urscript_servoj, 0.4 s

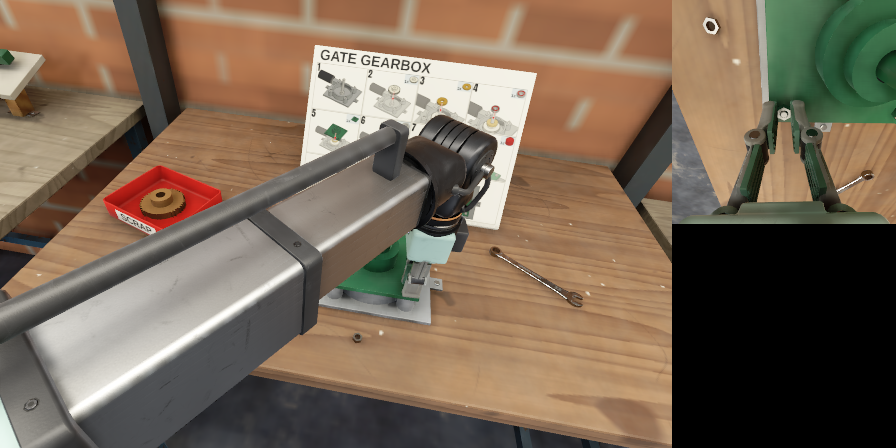R joints 4 88 123 123 0 -88 -129, 754 -48 64, 0 0 -100, 82 57 0, 12. Torso joints 682. Base. Camera 384 -172 512, 59 44 -68, 64 -76 6
servoj([0.0697, 1.5418, 0.123, 0.123, 0.0039, -1.5402, -2.2463])
rq_move(222)
set_torso([0.682])
set_base([0.000, 0.000, 0.0000])

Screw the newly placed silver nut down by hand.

servoj([0.0690, 1.5417, 0.124, 0.124, 0.0018, -1.5448, -1.1513])
rq_move(254)
set_base([0.000, 0.000, -0.0001])
